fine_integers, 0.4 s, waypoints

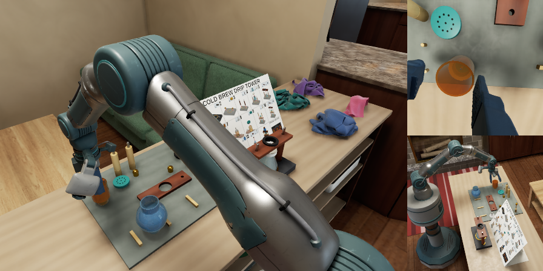R 655 233 98, 0 0 -100, -100 -1 0, 74. Base. Camera -33 223 713, 73 -39 -56, -47 -88 0
65536,23267,9791,22297,-22091,1,7406,0,0,0

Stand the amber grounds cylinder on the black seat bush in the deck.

65715,23223,8032,22346,-22138,2,5492,8,-17,0
